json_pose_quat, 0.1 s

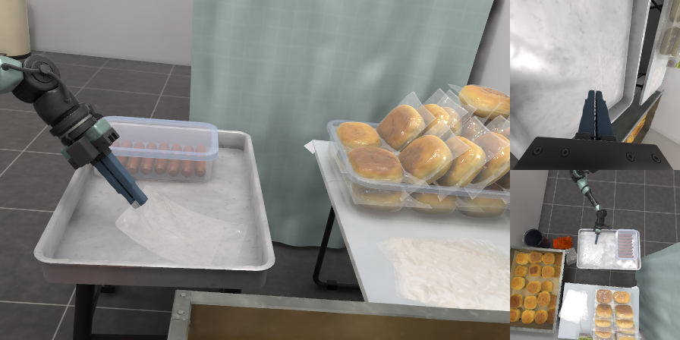R 299 25 417, 66 -10 -74, 73 -11 67, 2. Camera 425 -703 845, 8 90 -44, 99 -3 11
{"arm": {"position": [0.299, 0.025, 0.417], "rotation": [0.273, 0.709, 0.608, 0.232], "gripper": 0.002}}

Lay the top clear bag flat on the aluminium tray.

{"arm": {"position": [0.285, 0.027, 0.394], "rotation": [0.271, 0.709, 0.608, 0.232], "gripper": 0.000}}
